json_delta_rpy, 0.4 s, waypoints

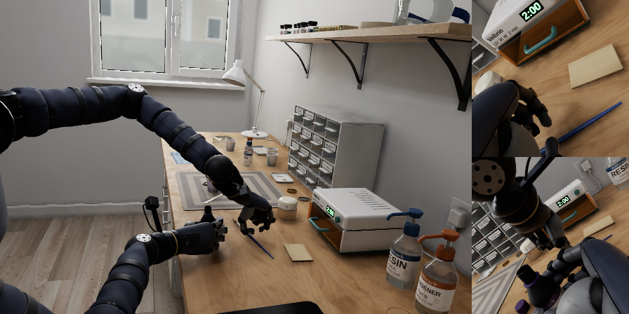R 530 265 54, 37 90 -22, 93 -34 15, 33, tips 13 21 125, 21 69 126, 4 70 126, -12 66 122, -28 64 110. L 661 250 25, 6 1 -100, -97 -24 -6, 5, tips 18 -32 105, 19 -61 106, 6 -43 73, -10 -40 65, -21 -39 59. Camera 370 -596 495, 24 93 -28, 97 -23 7

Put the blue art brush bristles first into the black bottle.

{"right": {"position": {"x": -0.4, "y": 0.2, "z": -1.5}, "rotation": {"roll": -0.1, "pitch": 0.1, "yaw": 0.1}, "grip": 0.19, "thumb": {"thumb_x": 2.7, "thumb_y": 22.0, "thumb_z": -5.0}, "index": {"index_x": -0.4, "index_y": -11.5, "index_z": -2.7}, "middle": {"middle_x": 0.1, "middle_y": -6.6, "middle_z": -2.0}, "ring": {"ring_x": 0.3, "ring_y": -3.4, "ring_z": -0.9}}, "left": {"position": {"x": -0.2, "y": 1.0, "z": -29.3}, "rotation": {"roll": 0.1, "pitch": 0.0, "yaw": 0.0}, "grip": 0.10, "thumb": {"thumb_x": 0.1, "thumb_y": 2.1, "thumb_z": 1.5}, "index": {"index_x": -1.1, "index_y": -3.1, "index_z": 1.4}, "middle": {"middle_x": 0.0, "middle_y": 0.1, "middle_z": 1.5}, "ring": {"ring_x": 0.0, "ring_y": 0.0, "ring_z": 0.4}, "little": {"little_x": 0.1, "little_y": 0.0, "little_z": 1.3}}}
